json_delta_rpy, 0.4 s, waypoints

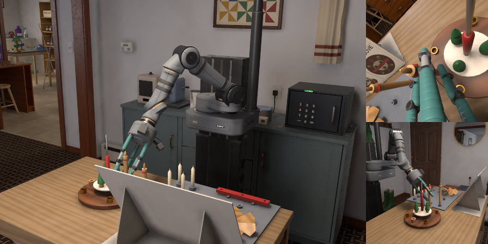R 669 -43 120, 73 2 -68, 3 -100 1, 46. Base. Camera 1651 778 675, -83 -48 -27, -51 86 2

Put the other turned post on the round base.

{"arm": {"position": {"x": -26.0, "y": 0.2, "z": 23.8}}, "base": {"forward": 0.0, "left": -0.1, "turn_left": 0.0}}
